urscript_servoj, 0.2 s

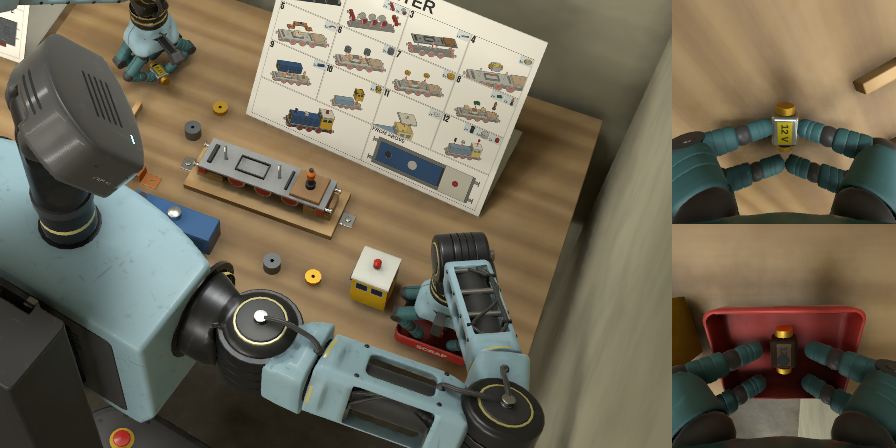R joints 88 85 -110 120 78 -71 117, 367 -357 4, 0 0 -100, 17 -98 0, 36, tips 19 -26 110, 19 26 111, -19 25 110, -19 -26 110. L joints 90 43 -113 75 -84 68 -172, 547 284 -1, 0 1 -100, -92 39 0, 18, tips 19 18 108, 19 -17 109, -19 -7 104, -19 9 104. Torso joints 676. Base. Camera -388 -540 1459, 48 24 -84, 52 -85 6
servoj([1.5324, 1.4805, -1.9272, 2.0936, 1.3606, -1.2311, 2.0461]) # right
rq_move(173) # right
set_thumb([0.019, -0.026, 0.110]) # right
set_index([0.019, 0.026, 0.111]) # right
set_middle([-0.019, 0.025, 0.110]) # right
set_ring([-0.019, -0.026, 0.110]) # right
servoj([1.5666, 0.7547, -1.9678, 1.3146, -1.4734, 1.1844, -3.0025]) # left
rq_move(213) # left
set_thumb([0.019, 0.018, 0.108]) # left
set_index([0.019, -0.017, 0.109]) # left
set_middle([-0.019, -0.007, 0.104]) # left
set_ring([-0.019, 0.009, 0.104]) # left
set_torso([0.676])
set_base([0.000, 0.000, 0.0000])

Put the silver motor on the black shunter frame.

servoj([1.5642, 1.5053, -1.8928, 2.1253, 1.3906, -1.2909, 2.0417]) # right
set_thumb([0.019, -0.027, 0.110]) # right
set_ring([-0.019, -0.025, 0.110]) # right
servoj([1.5670, 0.7553, -1.9676, 1.3155, -1.4733, 1.1846, -3.0024]) # left
rq_move(248) # left
set_thumb([0.019, 0.013, 0.105]) # left
set_index([0.019, -0.006, 0.101]) # left
set_middle([-0.019, -0.008, 0.104]) # left
set_ring([-0.019, 0.010, 0.104]) # left
set_base([0.000, 0.000, -0.0003])
